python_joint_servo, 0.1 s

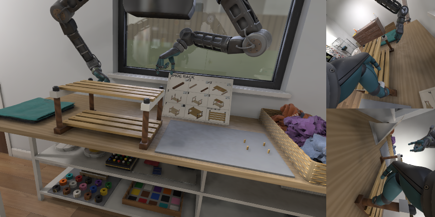R joints -12 66 -112 81 -121 -71 89, -88 -367 131, 65 8 -75, -6 100 5, 41, tips 15 9 124, 15 86 125, 7 43 74, -10 40 66. L joints 7 45 -126 139 -48 -73 53, -65 40 294, 0 -1 -100, -45 89 -1, 42, tips 15 -8 124, 15 -86 126, 7 -43 74, -10 -41 66. Torso joints 710. Base. Camera 986 254 426, -93 -18 -31, -22 97 8
right.servo_j([-0.206, 1.157, -1.963, 1.410, -2.107, -1.233, 1.561])
right.gripper.move(0.041)
right.move_thumb(0.015, 0.009, 0.124)
right.move_index(0.015, 0.086, 0.125)
right.move_middle(0.007, 0.043, 0.074)
right.move_ring(-0.010, 0.040, 0.066)
left.servo_j([0.125, 0.785, -2.205, 2.435, -0.836, -1.274, 0.931])
left.gripper.move(0.042)
left.move_thumb(0.015, -0.008, 0.124)
left.move_index(0.015, -0.086, 0.126)
left.move_middle(0.007, -0.043, 0.074)
left.move_ring(-0.010, -0.041, 0.066)
torso.move(0.710)
base.move(0.000, 0.000, 0.000)

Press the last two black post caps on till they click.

finish()
